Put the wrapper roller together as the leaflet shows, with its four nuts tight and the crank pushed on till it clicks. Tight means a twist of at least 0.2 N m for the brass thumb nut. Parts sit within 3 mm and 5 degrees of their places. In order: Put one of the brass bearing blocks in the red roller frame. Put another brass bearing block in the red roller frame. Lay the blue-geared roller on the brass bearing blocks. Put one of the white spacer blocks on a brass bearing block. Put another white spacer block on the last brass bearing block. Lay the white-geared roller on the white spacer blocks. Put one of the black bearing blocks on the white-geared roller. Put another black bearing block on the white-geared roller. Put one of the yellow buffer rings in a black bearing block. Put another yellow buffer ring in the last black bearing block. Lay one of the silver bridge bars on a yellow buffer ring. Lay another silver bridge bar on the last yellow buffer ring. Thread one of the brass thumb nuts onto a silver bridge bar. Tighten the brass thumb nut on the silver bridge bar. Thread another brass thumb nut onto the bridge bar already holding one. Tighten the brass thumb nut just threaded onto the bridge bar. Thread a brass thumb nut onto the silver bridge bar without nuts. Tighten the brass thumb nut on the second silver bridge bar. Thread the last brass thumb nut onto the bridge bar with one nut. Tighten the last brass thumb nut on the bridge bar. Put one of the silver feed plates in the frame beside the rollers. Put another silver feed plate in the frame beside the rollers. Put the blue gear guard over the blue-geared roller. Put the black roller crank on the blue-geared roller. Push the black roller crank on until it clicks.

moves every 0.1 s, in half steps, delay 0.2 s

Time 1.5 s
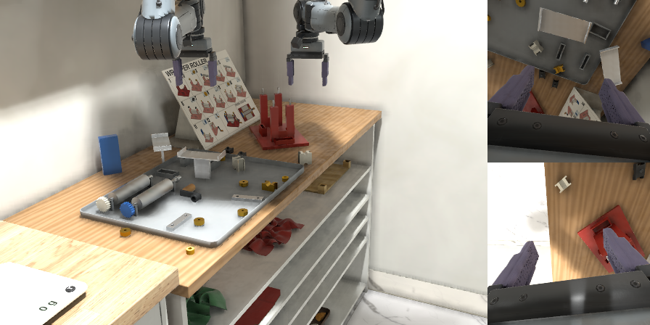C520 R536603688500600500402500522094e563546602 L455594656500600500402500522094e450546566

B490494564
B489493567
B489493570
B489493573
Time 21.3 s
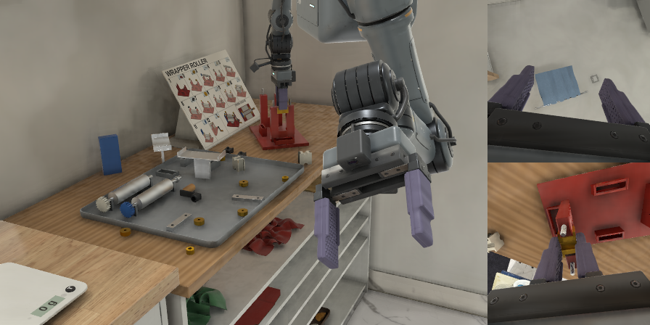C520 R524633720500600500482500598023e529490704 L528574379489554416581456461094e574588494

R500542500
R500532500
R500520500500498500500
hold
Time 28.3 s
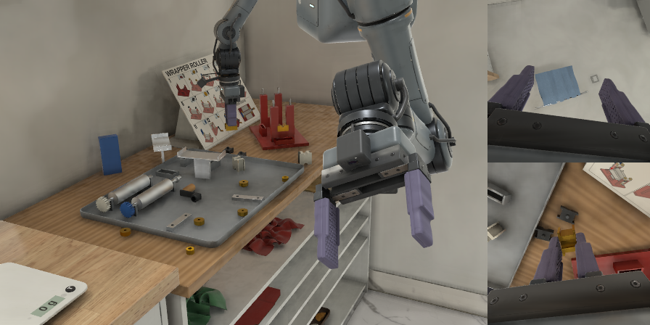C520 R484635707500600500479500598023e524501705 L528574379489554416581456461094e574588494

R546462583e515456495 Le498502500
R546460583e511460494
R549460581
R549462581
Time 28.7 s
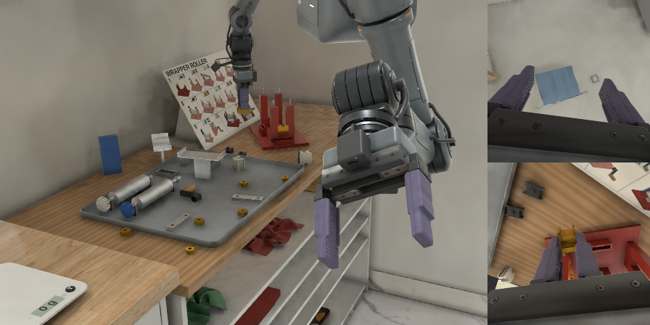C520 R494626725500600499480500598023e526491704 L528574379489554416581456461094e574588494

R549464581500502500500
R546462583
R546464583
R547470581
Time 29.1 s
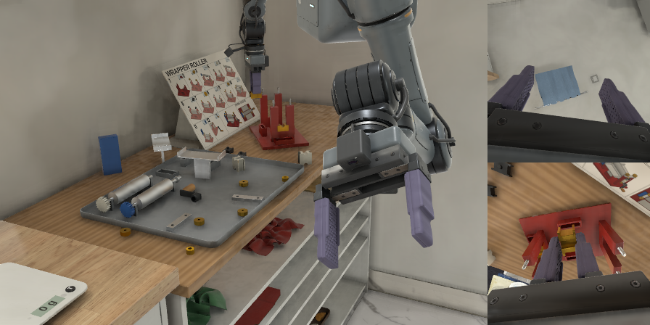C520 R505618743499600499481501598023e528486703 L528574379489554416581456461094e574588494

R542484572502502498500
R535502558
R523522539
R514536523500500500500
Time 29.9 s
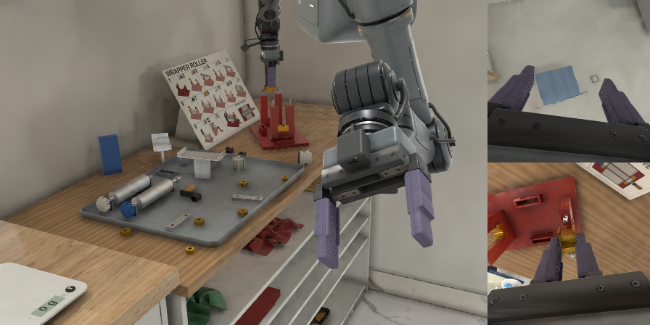C520 R516622762500600500481500598023e527498705 L528574379489554416581456461094e574588494

hold
hold
R500506500
R500512500500500502500
R500516500
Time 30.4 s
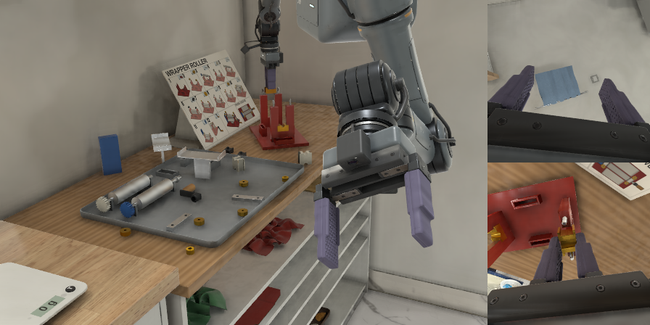C520 R516623762500600500481500598023e527499705 L528574379489554416581456461094e574588494

R500522500
R500534500
R500544500
R500550500
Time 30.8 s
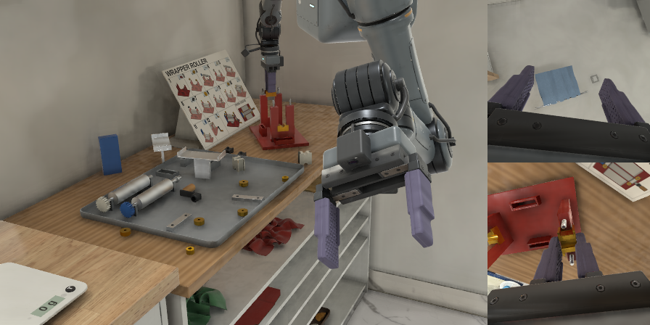C520 R516627762499600500481500598023e527504705 L528574379489554416581456461094e574588494

R500550500
R500548500
R500544500
R500532500
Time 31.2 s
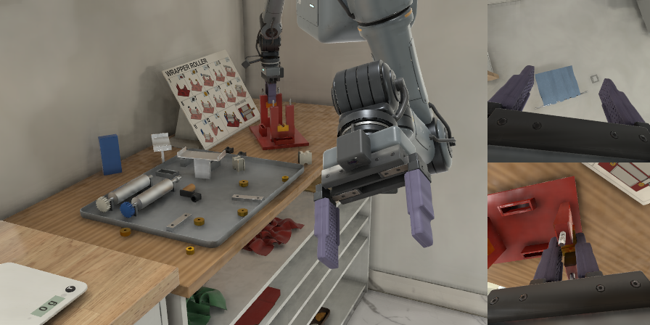C520 R516639762499600499481500598023e526515705 L529574379489554416581456461094e574588494

R500520500
hold
R498502500
hold
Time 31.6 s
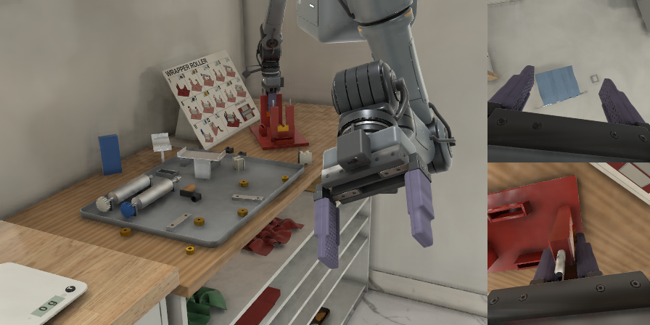C520 R516645762499600500481500598023e525521704 L528574379489554416581456461094e574588494

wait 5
R498500500500500500515
R498500500500500500509
hold
hold
hold
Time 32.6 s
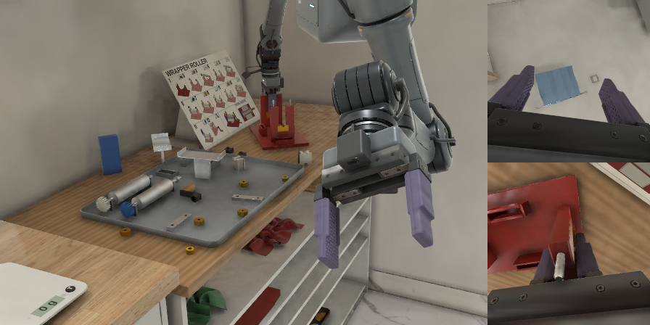C520 R516645762499600500481500598038e525521704 L528574379489554416581456461094e574588494

hold
hold
hold
hold
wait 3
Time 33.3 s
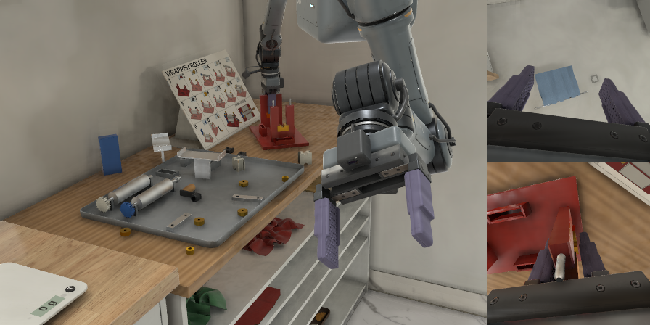C520 R516645762499600500481500598032e525521704 L528574379489554416581456461094e574588494

R502500500
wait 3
R500488500
R500472500
R500446502
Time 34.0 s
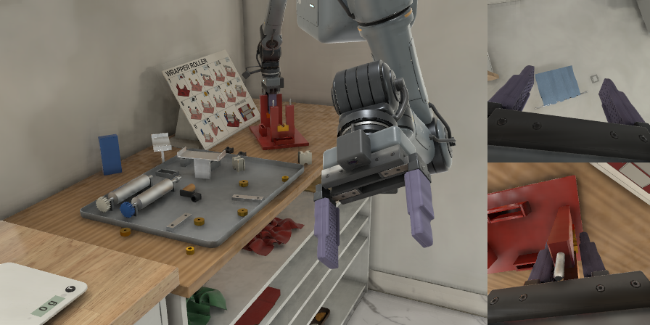C520 R516644762500600500481500598032e526520704 L528574379489554416581456461094e574588494

R498426500500502500500
R495414495500504500500
R489410483498508500500
R482410468498514500500e518404490
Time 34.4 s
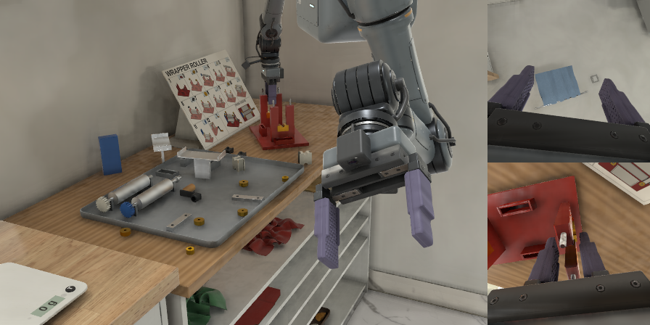C520 R516629762499600500483499599032e527503705 L528574379489554416581456461094e574588494

R477414454500518500520
R472430445498522500500
R466450438498526500500
R460478428498530500500
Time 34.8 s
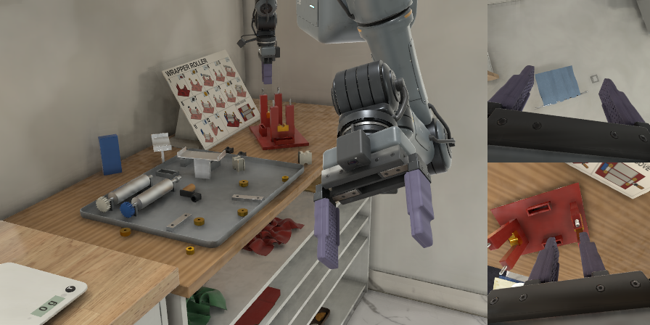C520 R511610752499600500496500600032e531483702 L529574379489554416581456461094e574588494

R457500420498532500500
R454514415498534500500
R452520415500536500500
R453524413500536500500
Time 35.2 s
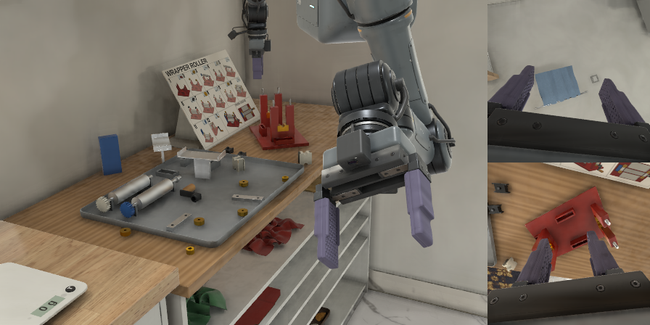C520 R503608738499600500517500599052e532477700 L529574379489554416581456461094e574588494

R453524413500536500500
R453524413498536500500
R453522413498536500500
R453522413500536500500
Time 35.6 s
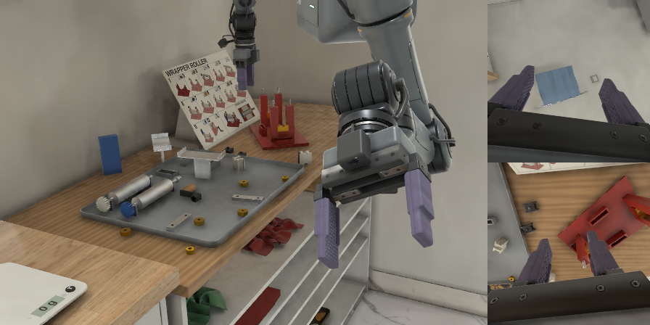C520 R492613718499600500544500590052e532482702 L529574379489554416581456461094e574588494

R451524412500536500500
R451524412500536500500
R453524413500536500500
R453524413500536500500
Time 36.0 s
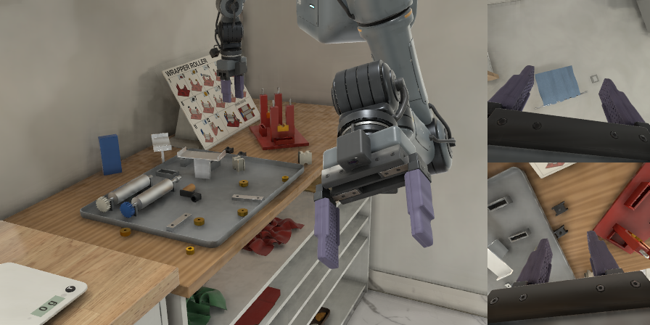C520 R480619696499600500570500572052e528492704 L529574379489554416581456461094e574588494

R453524413498536500500
R452522415500536498500
R452522415500536498500
R451524412500536500500
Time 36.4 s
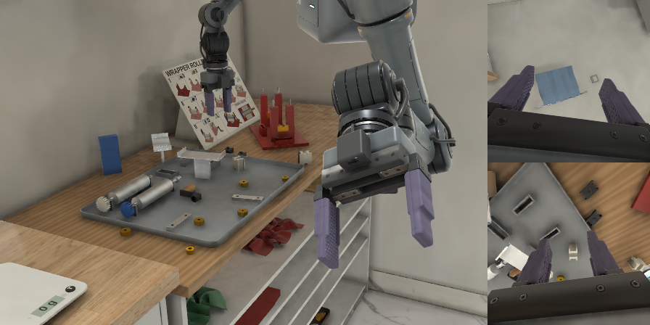C520 R469624677500600500587500550052e521509705 L529574379489554416581456461094e574588494

R453524413500536500500
R453524411500534500500
R453524413500536500500e443578460
R453524413500536500500
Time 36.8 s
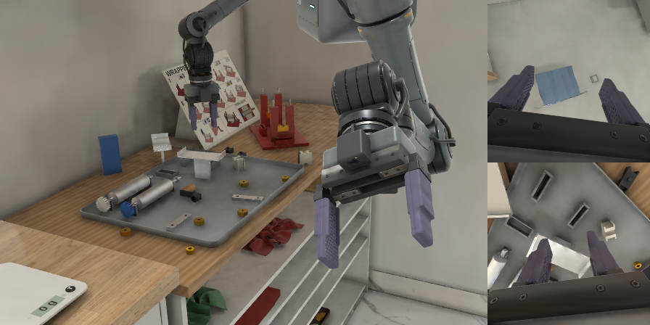C520 R460629660500600500596500527052e511530699 L529574379489554416581456461094e574588494

R453522413500536500500e436562446
R453524411500536500500e428542442
R453524413500536500500e423526439
R452526415500536500500e425522436
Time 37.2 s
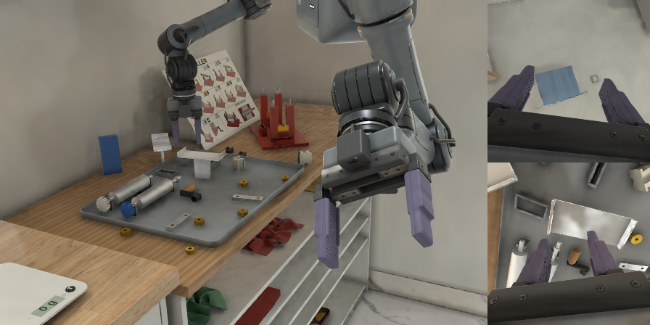C520 R449634640500600500600500500052e496543688 L529574379489554416581456461094e574588494

R452526415500536500500e430518433
R452526415500536500500e438522426
R454524417500534500500
R464522429500528500500
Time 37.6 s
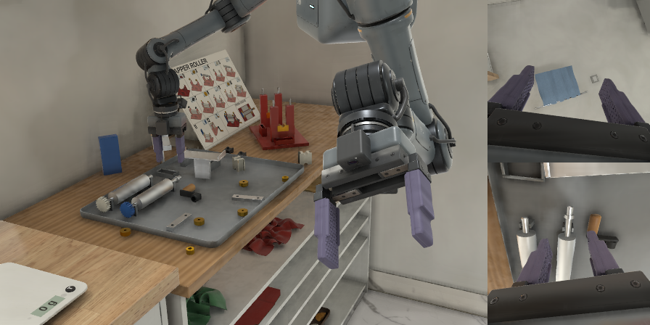C520 R437641619500600500595499469052e481547672 L529574379489554416581456461094e574588494

R474520448500520500500
R484520470500512502500
R491518486500506502500
R497512495
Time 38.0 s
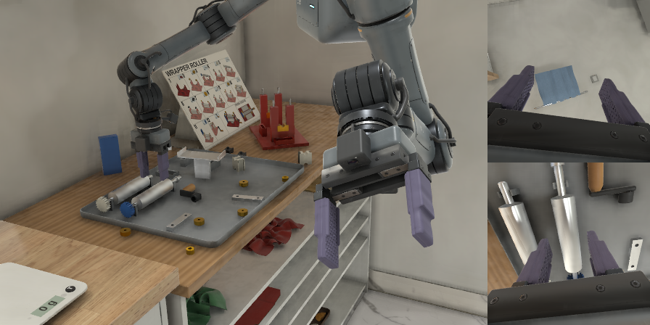C520 R431645607501600500589499454052e475552660 L529574379489554416581456461094e574588494

R500504500
R502500502500500500500
hold
R500502500
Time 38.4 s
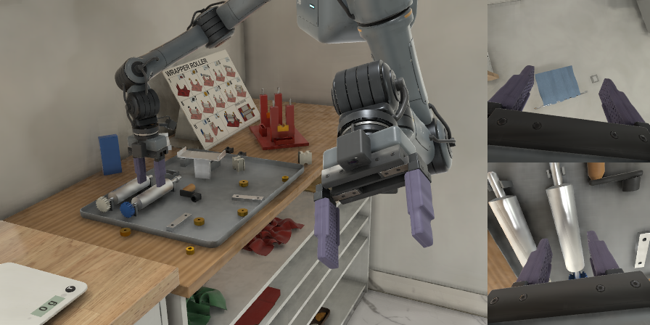C520 R430647606500600500588500453052e475553659 L528574379489554416581456461094e574588494

R500510500
R500520500
R502532500502500500500
R500538498
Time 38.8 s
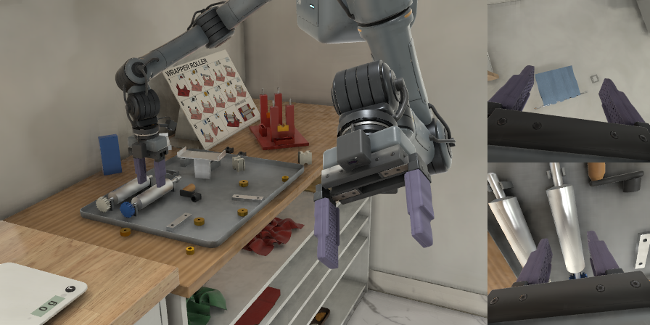C520 R430648606500600500588500453052e475554659 L528574379489554416581456461094e574588494

R500534498
R500524500
R500512502
hold
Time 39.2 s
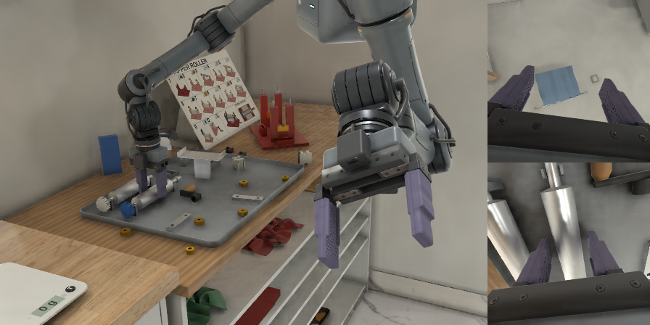C520 R430656606500600501588500453052e475557656 L529574379489554416581456461094e574588494

R500500500
R500500500500502500460
R500500500500500500460
R500500500500500500460
hold
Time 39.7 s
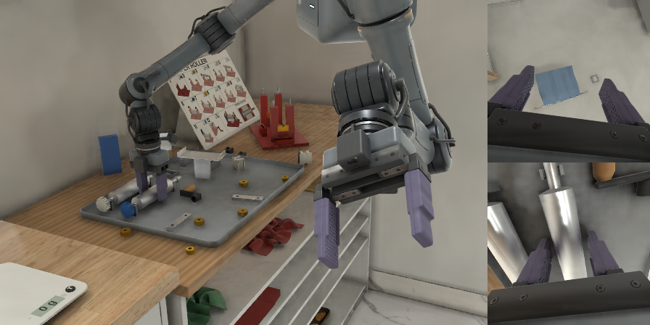C520 R430657606500600500588500452049e475557656 L528574379489554416581456461094e574588494

R500500500500500500460
R500500500500500500490
R500500500500500500490
R500500500500500500490
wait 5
R500488500
R500472500
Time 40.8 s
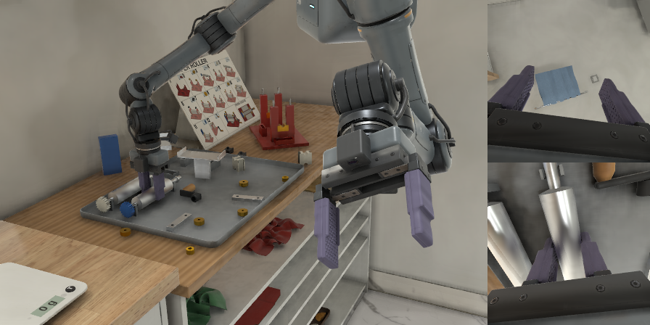C520 R431657606500600500588500452035e475557656 L529574379489554416581456461094e574588494

R498446500
R500428502
R505426515500498500500e491456535
R514434529500496500500e492442547
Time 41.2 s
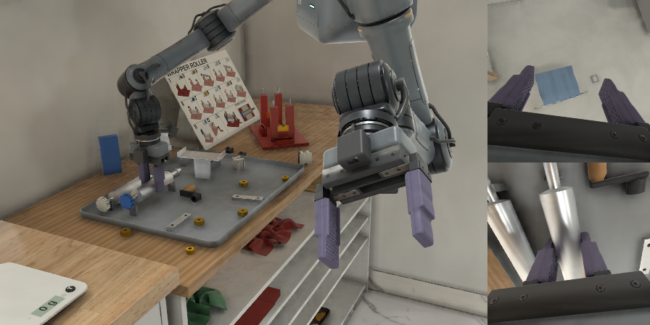C520 R431645607500600500588500452035e475554659 L529574379489554416581456461094e574588494

R531444549500492500500e502432562
R544448566500490500500e520434573
R550450576498490498500e539446577
R551454580498490498500
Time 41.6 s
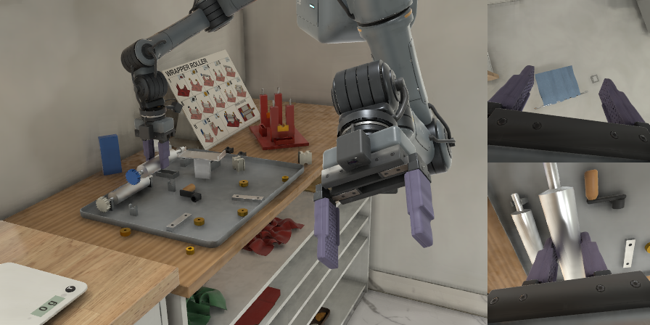C520 R439633618499600500591501458035e476540673 L529574379489554416581456461094e574588494

R553464582500488500500
R554474585500488500500
R556482587500488500500
R558484587500486500500
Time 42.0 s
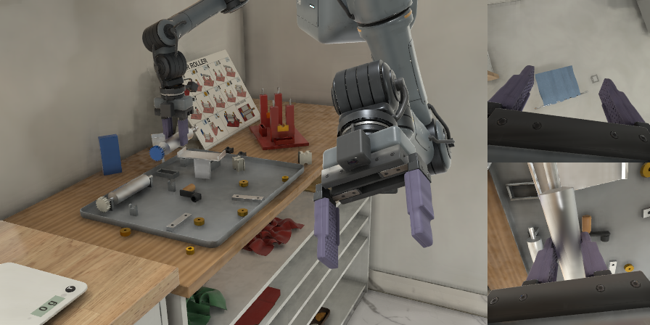C520 R451626637500600500594500466035e490531689 L529574379489554416581456461094e573588494

R558486587500486500500
R556488587500488500500
R556486587500488500500
R558486587500488498500
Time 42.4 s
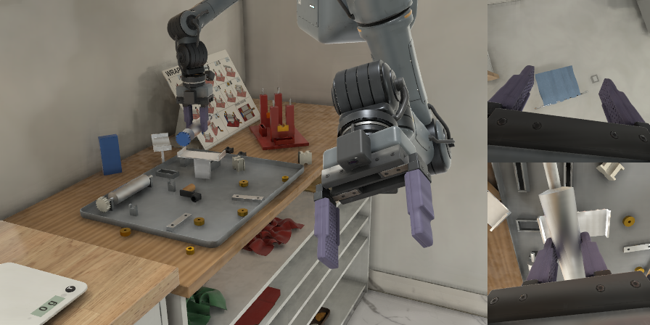C520 R462624654500600500597500475035e508521700 L528574379489554416581456461094e573588494

R558486587500488498500
R556486587500488500500
R557486589500488500500
R557486589500488500500
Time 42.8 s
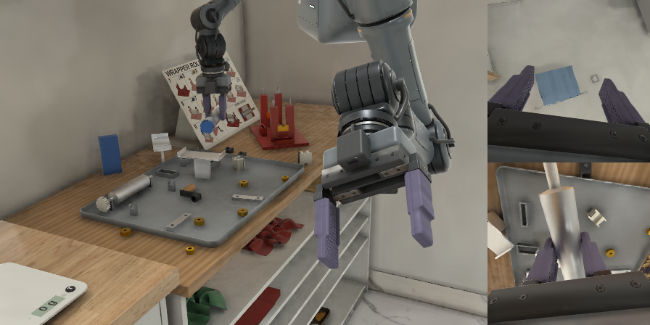C520 R475621673500600500599500484035e525508705 L528574379489554416581456461094e573588494

R558486587500488500500
R556486587500488500500
R556488587502488500500
R558486587502488500500
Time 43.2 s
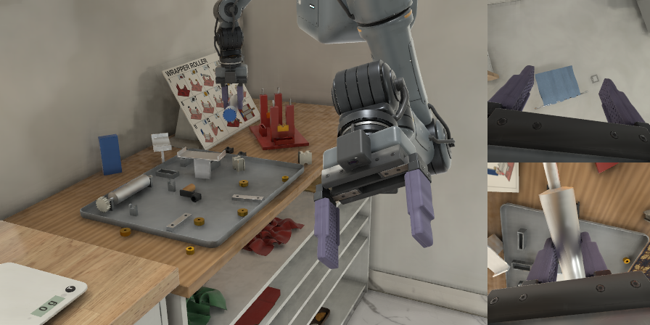C520 R489619695500600500600500495035e538496705 L529574379489554416581456461094e574588494

R558486587500488500500e541466490
R557486589500488500500e535474491
R556488587500488500500
R558488587500488500500
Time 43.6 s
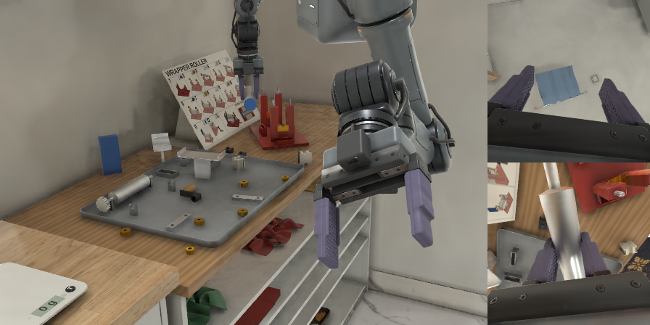C520 R502617714500600500600500505035e546488703 L529574379489554416581456461094e574588494

R557490589502488500500
R556494587502488500500
R550498576500490500500
R540502561500492500500
